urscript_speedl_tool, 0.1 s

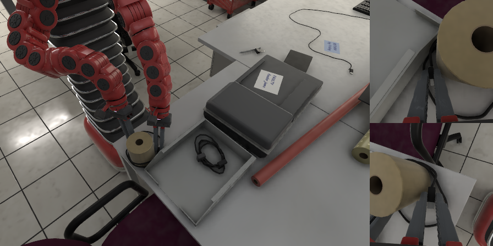R -185 683 442, 19 92 -34, -80 35 48, 14. L -81 705 415, -5 89 -45, -99 0 11, 9. Camera 730, 2 80 60, 100 -2 0

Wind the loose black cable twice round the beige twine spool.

speedl(in_tool([-0.034, 0.082, -0.049, -0.22, -0.19, 0.08]), a=5) # right
rq_move(255) # right
speedl(in_tool([0.000, 0.001, 0.000, 0.00, 0.00, 0.00]), a=5) # left
rq_move(255) # left
